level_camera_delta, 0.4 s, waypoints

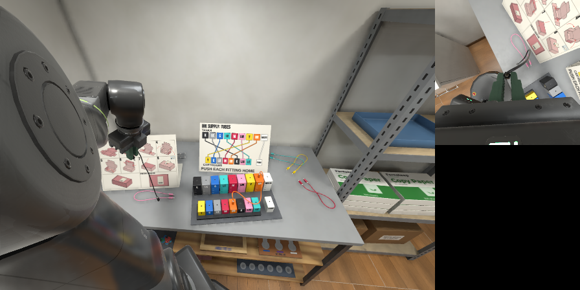R -284 375 423, -31 94 15, 43 -1 90, 11. Base. Head -38 39. Camera 791, 0 62 78, 100 0 0

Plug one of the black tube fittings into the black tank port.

R492541476499500500489 B500500500
